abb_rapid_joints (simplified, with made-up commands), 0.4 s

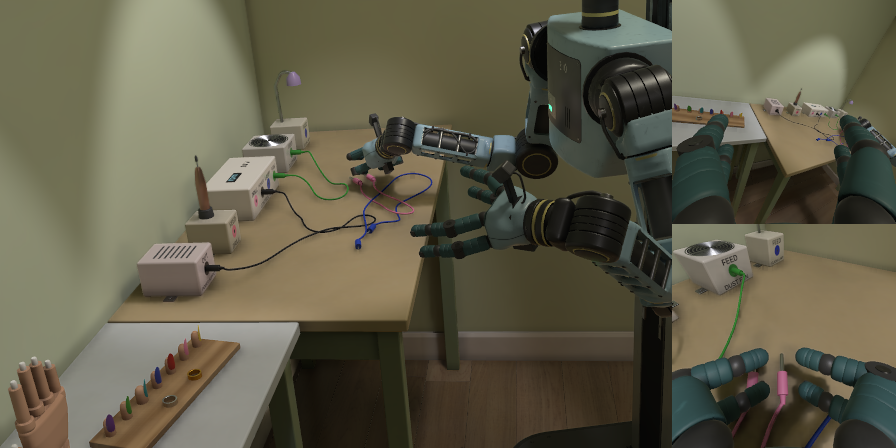R joints -5 20 15 107 -29 -76 151, 436 -567 840, 29 -80 -53, -94 -34 0, 22, tips 19 -21 109, 19 18 110, -19 22 109, -19 -22 109. L joints -9 21 57 122 -71 88 -120, 385 366 1071, 71 -70 -7, -65 -69 32, 112, tips 19 66 131, 19 -66 131, -19 -66 131, -19 66 131. Torso joints 666. Base. Camera 553 1484 1528, -1 -93 -38, -99 5 -11
T_ROB_R: MoveAbsJ [-4.6,19.9,15.4,106.5,-29.0,-75.9,150.5], v10, fine, tool0;
T_ROB_R: g_MoveTo 22.2;
T_ROB_R: Set_thumb [18.6,-20.7,108.9];
T_ROB_R: Set_index [18.6,17.7,109.5];
T_ROB_R: Set_middle [-18.6,21.5,109.1];
T_ROB_R: Set_ring [-18.6,-21.6,109.2];
T_ROB_L: MoveAbsJ [-9.4,20.7,56.6,121.8,-71.2,88.1,-120.0], v10, fine, tool0;
T_ROB_L: g_MoveTo 111.7;
T_ROB_L: Set_thumb [18.6,66.1,131.0];
T_ROB_L: Set_index [18.6,-66.1,131.0];
T_ROB_L: Set_middle [-18.6,-66.1,131.0];
T_ROB_L: Set_ring [-18.6,66.1,131.0];
Set_torso [665.6];
Set_base [0.0,0.0,0.0];

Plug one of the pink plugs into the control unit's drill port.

T_ROB_R: MoveAbsJ [-5.4,18.8,14.8,103.4,-30.7,-72.6,153.1], v60, fine, tool0;
T_ROB_R: g_MoveTo 16.2;
T_ROB_R: Set_thumb [18.6,-17.0,109.0];
T_ROB_R: Set_index [18.6,16.3,109.3];
T_ROB_R: Set_middle [-18.6,17.9,109.1];
T_ROB_R: Set_ring [-18.6,-18.0,109.2];
Set_base [0.0,-0.1,0.0];
